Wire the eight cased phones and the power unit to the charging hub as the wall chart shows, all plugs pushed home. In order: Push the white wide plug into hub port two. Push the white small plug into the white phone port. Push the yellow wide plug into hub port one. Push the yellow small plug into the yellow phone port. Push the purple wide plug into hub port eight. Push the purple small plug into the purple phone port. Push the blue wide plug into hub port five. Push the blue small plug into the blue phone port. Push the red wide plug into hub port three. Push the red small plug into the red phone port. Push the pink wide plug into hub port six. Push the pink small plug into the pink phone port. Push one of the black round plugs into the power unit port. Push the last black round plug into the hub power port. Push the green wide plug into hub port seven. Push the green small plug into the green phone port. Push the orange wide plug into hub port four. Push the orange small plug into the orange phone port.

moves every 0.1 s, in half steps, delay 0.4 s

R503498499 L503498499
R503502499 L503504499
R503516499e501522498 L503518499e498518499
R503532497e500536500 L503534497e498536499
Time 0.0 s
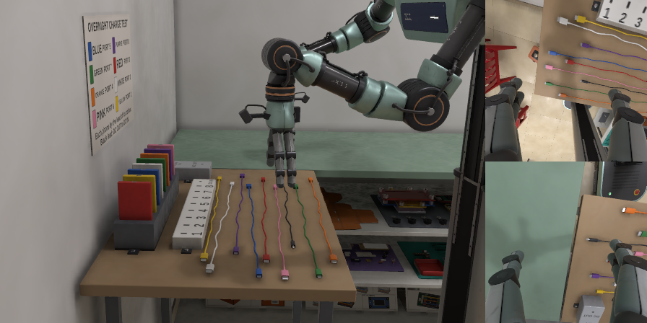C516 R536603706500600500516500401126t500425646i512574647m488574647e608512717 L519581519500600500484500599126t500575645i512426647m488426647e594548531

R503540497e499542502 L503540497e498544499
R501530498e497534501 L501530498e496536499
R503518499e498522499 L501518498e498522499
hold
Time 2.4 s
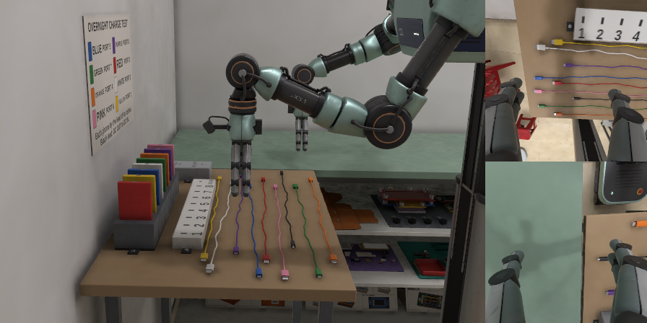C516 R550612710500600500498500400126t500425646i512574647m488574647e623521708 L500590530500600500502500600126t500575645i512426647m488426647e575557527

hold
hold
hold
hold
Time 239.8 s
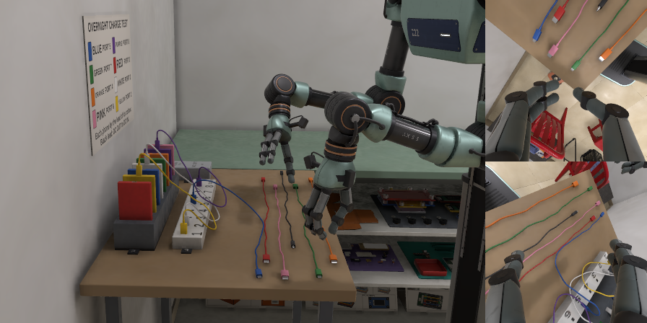C516 R525600585499578438451445432126t500425646i512574647m488573647e603565638 L543604497489599502581507558021t500519645i512482647m488482646e625565509

Lt500531494i500470495m500471495
Lt500516495
hold
hold
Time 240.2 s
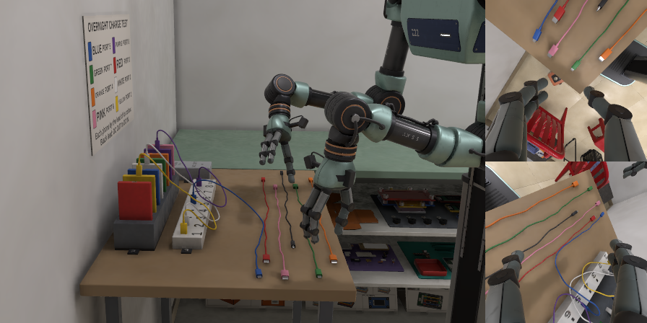C516 R525600585499578438451445432126t500425645i512574647m488573647e603565638 L543604497489599502581507558072t500545651i512456652m488455652e625565509

R496496499t500506500i500494500m500494500 L496502500500502500500t500494500i500505499m500505499
R491494496498500499500t500512500i500488500m500488500 L489504502t500487500i500512499m500512499
R482492495498498499500t500512500i500489500m500488500 L479508505499504497500t500487500
R478488496498498499500t500510499i500490499m500489499 L472510506499508497500t500490500i500511500m500511500
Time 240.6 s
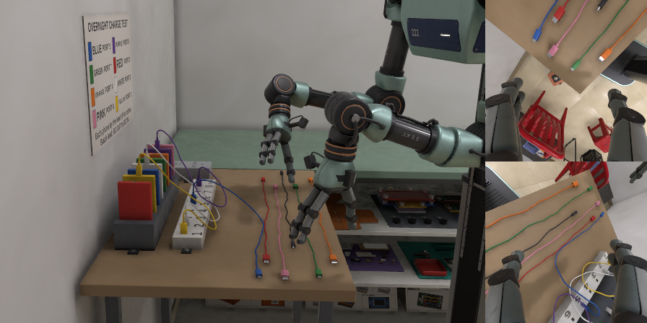C516 R525600585499578438451445432126t500425645i512574647m488573647e603565638 L543604497489599502581507558126t500575645i512427647m488427647e625565509

R474488494496498499500t500507500i500490500m500489500 L469510507499508497500t500493500i500512500m500512500
R475488492496498499500t500505500i500489500m500488500 L472510506499506497500t500495500i500513500m500512500
R477488493496498499500t500505500i500489500m500488500 L472510506499508497500t500495500i500512500m500512500
R479488492496498499500t500506500i500489500m500488500 L472510506499508497500t500494500i500512496m500512496
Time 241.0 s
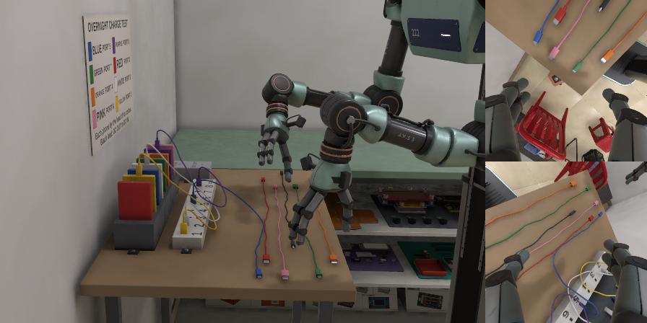C516 R522599585499578437451445432110t500436646i512563647m488563647e600565637 L540606497490599502582507556110t500564646i512437647m488437647e622565510

R477488493498498499500t500508500i500489500m500488500 L471510504499508497500t500493499i500512490m500512491
R477488493498498499500t500509500i500489500m500488500 L470510505499506497500t500491500i500514485m500513485
R477488493496498499500t500509500i500488500m500488500 L472510506499506497500t500491497i500511488m500511488
R475488492496498500500t500509500i500488500m500488500 L472510506499508497500t500490494i500511494m500511493
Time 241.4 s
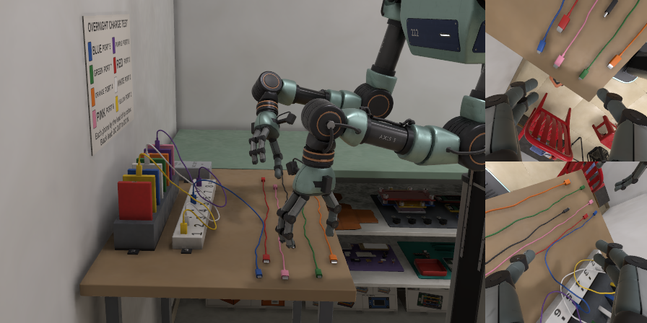C516 R517597583501576435451444433089t500444646i512551647m488549647e593564636 L533609499493600502586505551088t500556646i512451646m488451647e615564512

R477488493496498500500t500509500i500488500m500488500 L473510504498508499500t500491490i500510498m500510498
R477488493496498499500t500510500i500487500m500488500 L472512506498508499500t500487486i500512499m500511499
R477488493498498499500t500512500i500488500m500495500 L472512506499506497500t500489490i500506500m500506500
R475488492498498499500t500512500i500494500m500495500 L470510505499506497500t500491495i500505500m500505500
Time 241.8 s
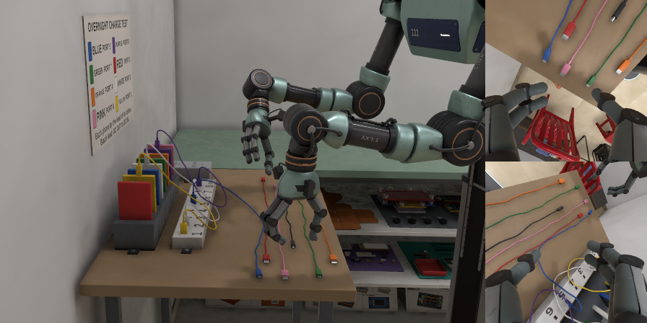C516 R511595582503575434452443434066t500453646i512538647m488535647e587562635 L526611500496600502588503547061t500547645i512468633m488468633e607561513

R475488492496498499500t500513500i500495500m500496500 L475512503499506497500t500494499m500503500
R477488493496498499500t500506500i500498500m500499500 L480516503t500495500
R477488493498498499500t500504499i500494499m500495499 L483518504500504500500t500492500
R477488493498498499500t500504500i500499500m500499500 L483516504500504500500
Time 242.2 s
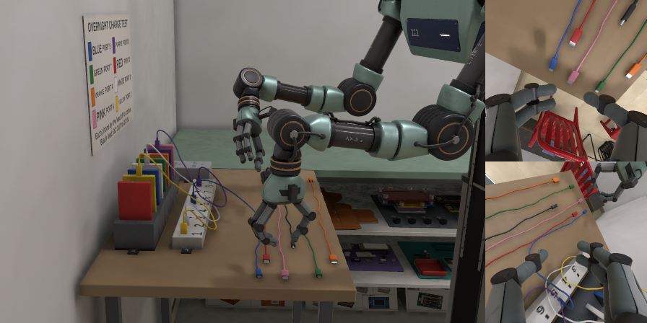C516 R505593580505573432452442434040t500465646i512523647m488522647e581560634 L520614501498600501591502541035t500531631i512480631m488479631e600558514

R477486493496498499500t500505499i500497499m500497499 L484518502t500495500
R477488493496498499500t500510497i500494498m500494498 L484518502500502500500t500499498i500503499m500503499
R482490495t500502500i500501500m500501500 L489514502500504500500t500499500i500501500m500501500
R489492496497498501500m500502501 L492508503t500499500
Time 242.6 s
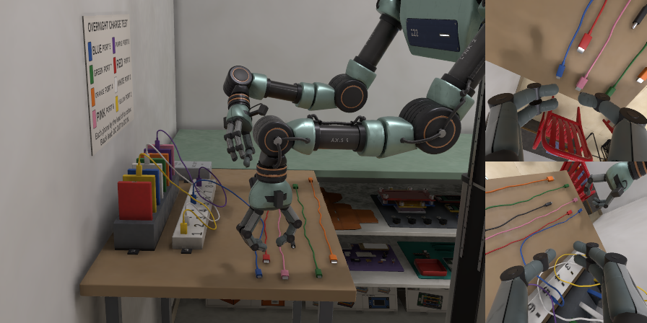C516 R500591578507571430453441435026t500476646i512518647m488519647e574557632 L514618502499600501592500538025t500524630i512482631m488482631e594555514

R496494499 L499502502i500499500m500499500
R500496500500500500500
hold
hold
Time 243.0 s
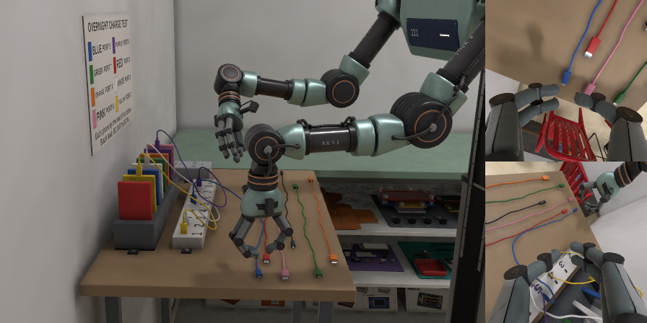C516 R494589577509570429453440435014t500484644i512514646m488515645e568553631 L511622502500600500593500536019t500520629i512484630m488483630e589552513

hold
hold
hold
R504498500 L502510501498498499500
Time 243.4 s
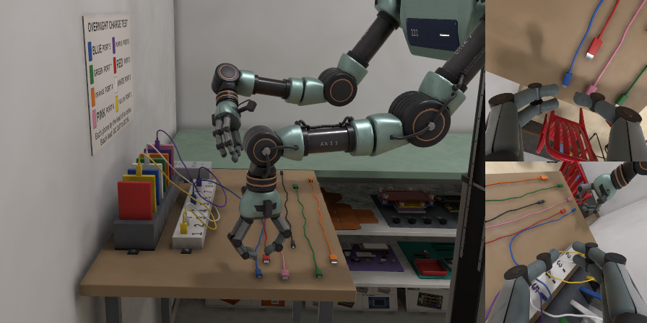C516 R493588577509569428454439436019t500481645i512517647m488518647e567553631 L510623503500600500593500536019t500519630i512483631m488483630e589552513

L504524500500494500500
L506534500500492500500
L504540500500492500500
L504536501
R502498501 L503524499
L503516499
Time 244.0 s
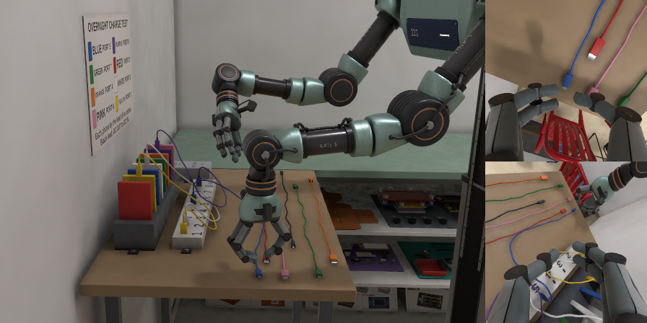C516 R493588577509569428454439436019t500481645i512517647m488518647e567553631 L510626503500600500593500538019t500519630i512483631m488483630e588551513

L502510501
hold
hold
L503498499
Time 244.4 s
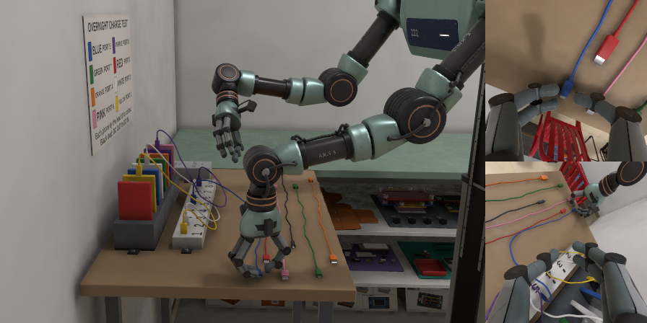C516 R493588577509569428454439436019t500481645i512517647m488518647e567553631 L511633503501600500591499541019t500519630i512483631m488483630e586550512

hold
hold
hold
L504500501
hold
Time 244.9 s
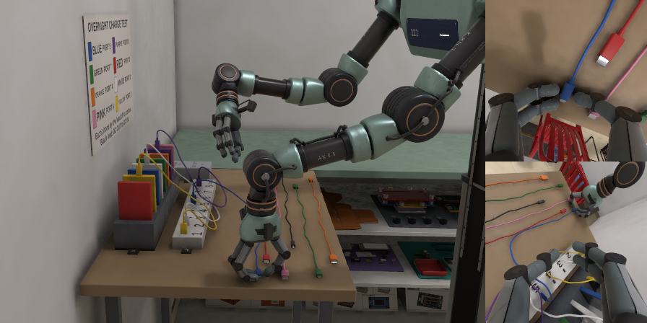C516 R493588577509569428454439436019t500481645i512517647m488518647e567553631 L511635503500600500591500541019t500519630i512483630m488483630e585549512

L504502501t500496500i500504500m500504500
Lt500495500i500505500m500505500
L504500500
Lt500497500i500505500m500504500
Lt500497500i500505500m500505500
Lt500502500i500499500m500500501
Lt500498498i500501499m500501499
Lt500495496i500504497m500504497
